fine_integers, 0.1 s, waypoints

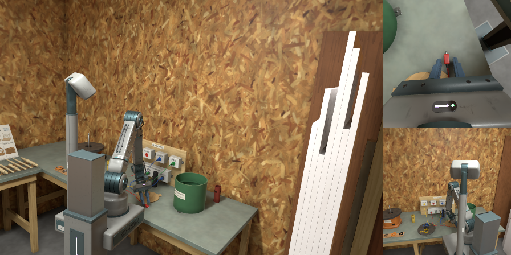R 342 -33 33, -23 -45 -86, -88 47 -1, 28. Base. Camera -1052 -821 892, 91 34 -22, 37 -93 8
34227,-3293,3335,13733,-22863,3792,2769,0,0,0

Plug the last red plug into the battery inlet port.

34144,-3724,2365,13749,-22897,3801,2769,-15,0,0
